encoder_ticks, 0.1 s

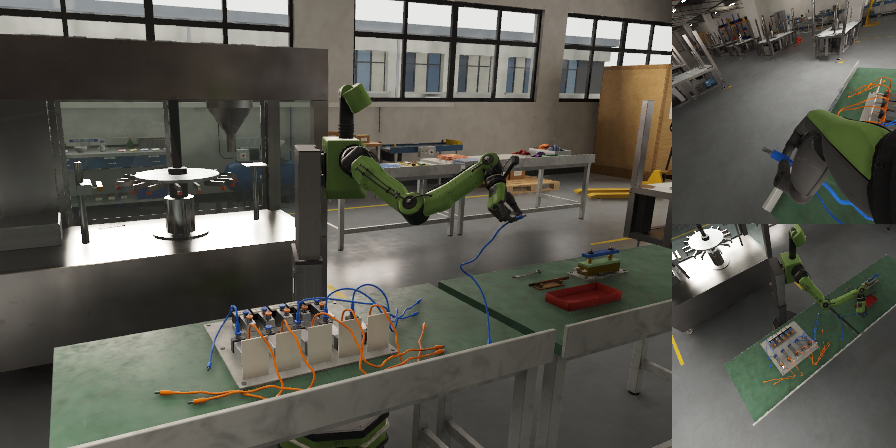R joints 42 56 81 -109 122, 479 -676 1245, 52 -43 -73, -75 -64 -16, 0, tips 18 36 106, 19 56 108, 7 46 62, -10 44 54. Torso joints 819. Base. Camera -295 -2185 1629, 14 96 -24, 99 -14 1
2525,2690,2966,803,3441,0,18,36,106,19,56,108,7,46,62,-10,44,54,819,0,0,2048

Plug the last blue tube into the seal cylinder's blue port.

2569,2702,2992,804,3395,0,20,48,99,22,43,100,7,46,62,-10,44,55,819,0,0,2048
